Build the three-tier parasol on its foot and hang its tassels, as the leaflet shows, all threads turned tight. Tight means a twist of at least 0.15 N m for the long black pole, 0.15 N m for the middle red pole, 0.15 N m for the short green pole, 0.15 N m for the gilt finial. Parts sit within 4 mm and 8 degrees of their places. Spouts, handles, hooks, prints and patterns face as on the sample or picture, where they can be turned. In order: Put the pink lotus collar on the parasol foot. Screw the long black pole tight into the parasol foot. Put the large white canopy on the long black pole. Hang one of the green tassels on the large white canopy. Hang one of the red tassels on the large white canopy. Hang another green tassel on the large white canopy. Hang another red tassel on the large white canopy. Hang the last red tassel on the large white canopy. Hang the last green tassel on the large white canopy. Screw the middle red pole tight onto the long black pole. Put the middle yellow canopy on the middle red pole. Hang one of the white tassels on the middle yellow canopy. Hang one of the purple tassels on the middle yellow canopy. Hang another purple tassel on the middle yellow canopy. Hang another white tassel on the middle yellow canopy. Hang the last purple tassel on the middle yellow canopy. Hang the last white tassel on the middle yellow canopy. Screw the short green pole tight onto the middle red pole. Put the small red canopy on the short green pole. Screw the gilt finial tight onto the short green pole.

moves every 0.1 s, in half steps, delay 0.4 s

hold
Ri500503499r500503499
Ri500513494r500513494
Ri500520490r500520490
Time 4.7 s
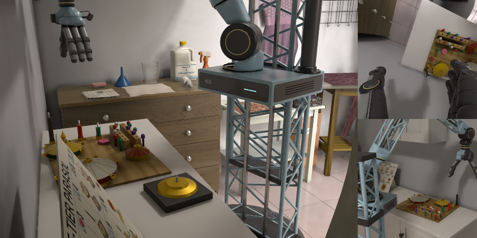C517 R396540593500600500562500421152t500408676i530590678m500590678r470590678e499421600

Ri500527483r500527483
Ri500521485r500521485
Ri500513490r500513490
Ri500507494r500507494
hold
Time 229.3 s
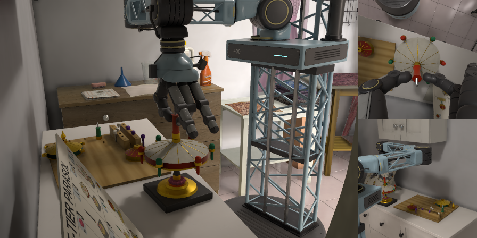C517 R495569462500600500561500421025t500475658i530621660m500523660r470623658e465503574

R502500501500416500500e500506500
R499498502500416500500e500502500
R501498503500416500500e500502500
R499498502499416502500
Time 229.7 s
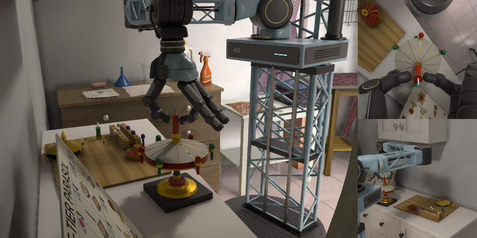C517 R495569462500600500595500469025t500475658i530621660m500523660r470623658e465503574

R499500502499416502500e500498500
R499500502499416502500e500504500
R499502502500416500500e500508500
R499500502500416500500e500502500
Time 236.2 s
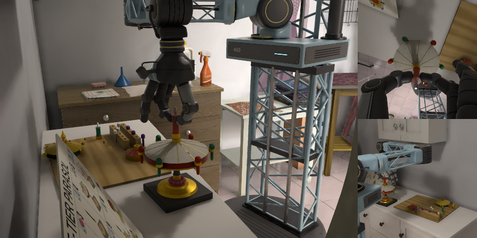C517 R494569463500600500439500579011t500479658i530594676m500514659r470594676e465501575

R500500500500500500500
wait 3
Rt500504498m500496499
R497502501500496500500t500501500m500499500
R497502501500468500500t500499500m500501500e500502500
R497502501500434500500e500502500
R498502499500416500500t500499500m500501500e500502500
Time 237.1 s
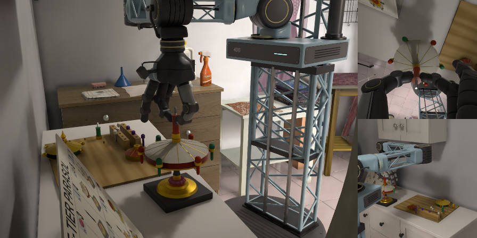C517 R495569463500600500439500579011t500480658i530594676m500514659r470594676e465501574

R498500499500414500500t500499500m500501500e500502500
R499500502500414500500t500497500i500504498m500504500r500504498e500502500
R499500502500414500500t500495499i500514493m500507500r500513494e500502500
R500500500500414500500i500517491r500520489e500502500
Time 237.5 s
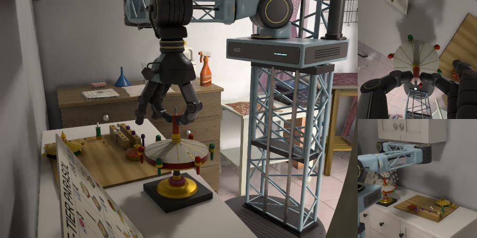C517 R494569463500600500419500558014t500478658i530594676m500515659r470594676e465501574

R501500498500416500500i500516490m500504501r500516490e500502500
R501498498498416499500t500501500i500516489r500514490e500502500
R501498498498416499500i500512490r500510492e500502500
R500500500500416500500i500508493r500507495e499506502
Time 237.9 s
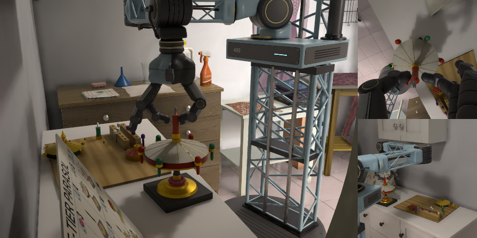C517 R494569463500600500400500502023t500474658i530603672m500520659r470603672e465501574

R503502499499416502500t500502500i500503497r500505496
R503500499499416502500t500501500r500504497e500502500
R500500500500416500500
R500498500500416500500i500505496e500504500
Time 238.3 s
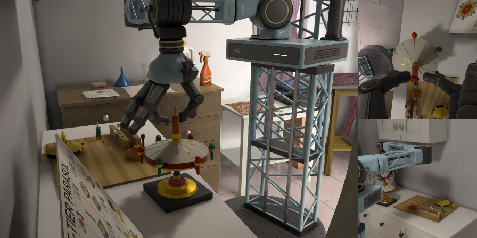C517 R494569462500600500416500445026t500473658i530621660m500523660r470620660e465502574

R501498498500416500500e500500500
R502500501500416500500e500504500
R500500500500416500500e500500500
R502500501499416502500e500502500
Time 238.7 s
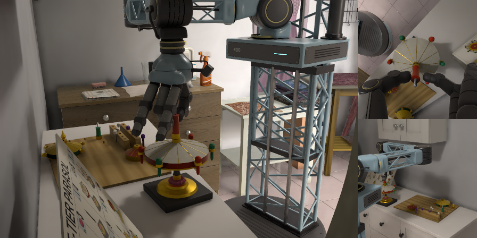C517 R494569462500600500461500408025t500474658i530621661m500523660r470625657e465502574

R502500501499416502500e500502500
R502500501500416500500e500502500
R500500500500416500500e499506497
R502500501500416500500
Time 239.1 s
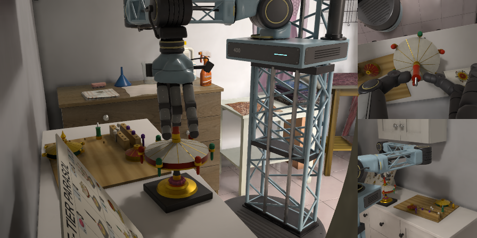C517 R495569462500600500520500402025t500474658i530625657m500523660r470625657e465502574

R502500501500416500500e500500500
R501500503499416502500e500502500
R499500502499416502500e500504500
R499498502500416500500e501498498
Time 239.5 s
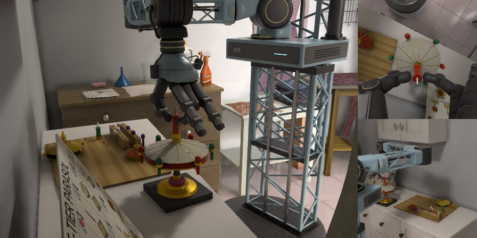C517 R495569462500600500572499430025t500474658i530625657m500523660r470625657e465503574

R502500501500416500500e499502497
R500500500500416500500
R499500502499416502500e499502502
R499498502499416502500
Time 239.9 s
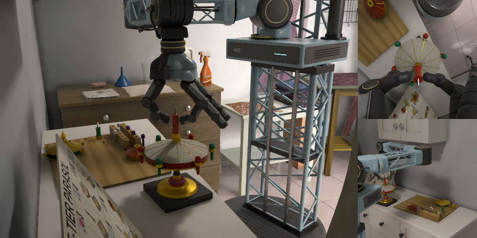C517 R495569462500600500599500483025t500474658i530625657m500523660r470625657e465503574

R501502503500416500500e499506502
R499500502500416500500e500502500
R499500502500416500500e500506500
R497498501499416502500
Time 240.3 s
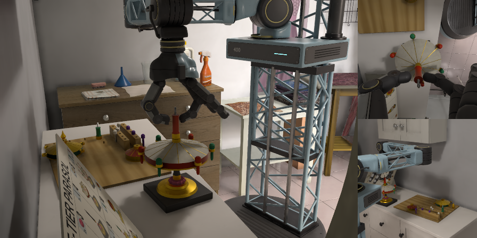C517 R495569463500600500591500541025t500474658i530625657m500523660r470625657e465503574

R500500500499416502500e499500502
R500500500500416500500e499502497
R500500500500422500500e498506499
R497500501500450500500
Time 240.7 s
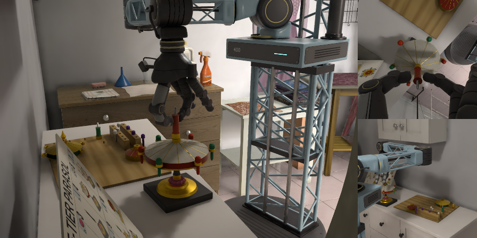C517 R495569463500600500545500589025t500474658i530625657m500523660r470625657e465503575

hold
R500500500500498500500
hold
hold
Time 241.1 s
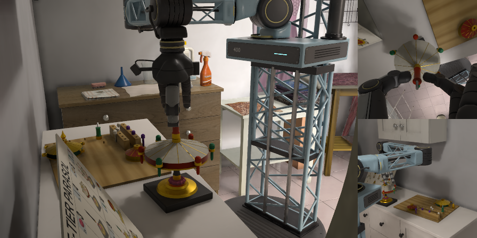C517 R495569463500600500498500600025t500474658i530625657m500523660r470625657e465504575

Rt500503500m500496500
R499500502500502500500t500505500m500495500
R500500500500504500500m500495500
Rt500504500m500495500
R500498500500504500500t500503500m500495500
